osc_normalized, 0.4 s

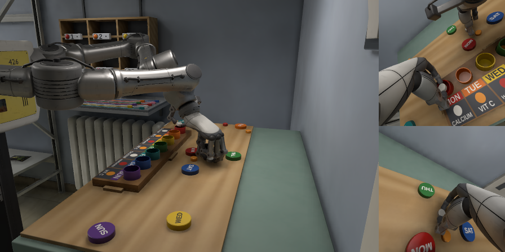R 754 126 873, 1 0 -100, 93 -36 1, 7, tips 17 35 122, 18 70 124, 7 47 80, -11 43 71. L 585 312 919, -26 -1 -97, -97 -5 26, 10, tips 17 -32 123, 18 -70 124, 7 -47 74, -11 -45 66. Base. Camera 948 -630 1208, -31 91 -28, 95 32 0

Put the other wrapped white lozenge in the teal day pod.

[-0.001, 0.002, 0.001, 0.000, 0.000, 0.000, 1.00, -0.004, 0.000, -0.004, -0.004, 0.006, -0.005, 0.000, 0.000, -0.020, 0.000, 0.001, -0.014, 0.065, 0.037, 0.063, 0.000, -0.020, 0.007, 0.65, -0.009, 0.026, 0.000, -0.006, -0.025, -0.001, 0.000, 0.000, 0.019, 0.000, 0.000, 0.014, 0.000, 0.000, 0.000]
